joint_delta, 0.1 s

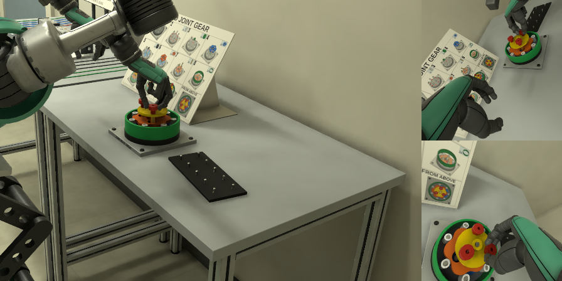R joints 127 21 -117 113 77 -83 122, 477 -41 962, 0 2 -100, 86 -52 -1, 15, tips 12 32 124, 23 59 124, 7 66 126, -10 42 56, -22 41 51. L joints 122 88 -103 124 101 -62 -6, 432 264 1022, 0 0 -100, -74 67 0, 36, tips 15 -21 125, 24 -72 126, 6 -72 125, -10 -40 66, -21 -39 59. Torso joints 235. Base. Camera -218 -1182 1469, 57 71 -41, 80 -59 7

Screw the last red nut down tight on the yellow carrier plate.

R474433516406601384664485t509534484i498488495m498479490r500500500l501499501 L500500500504498500504501t500500500i500500500m500500500r500500500l500500500 B500500500
